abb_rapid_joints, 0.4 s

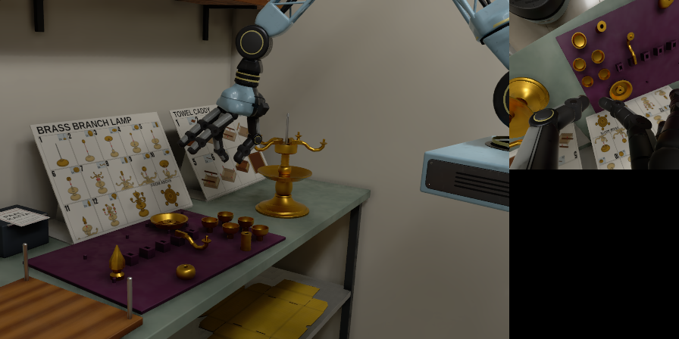R joints -6 32 20 110 -15 32 -40, 665 254 205, 12 10 -99, 27 95 13, 15, tips 0 -20 176, 30 124 157, 0 18 178, -30 125 157. Torso joints 558. Camera -275 1194 476, 66 -72 -23, -73 -68 5
MoveAbsJ [-6.0,31.7,19.6,110.3,-14.5,31.6,-40.0], vmax, fine, tool0;
g_MoveTo 15.2;
Set_thumb [0.0,-20.4,175.6];
Set_index [30.3,124.0,157.0];
Set_middle [0.0,18.2,177.9];
Set_ring [-30.3,124.8,156.9];
Set_torso [558.3];

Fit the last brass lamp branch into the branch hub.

MoveAbsJ [-14.2,37.9,19.3,107.7,-20.6,27.7,-40.7], vmax, fine, tool0;
Set_thumb [0.0,-20.5,175.6];
Set_index [30.3,124.1,156.8];
Set_middle [0.0,18.1,177.9];
Set_ring [-30.3,125.2,157.1];
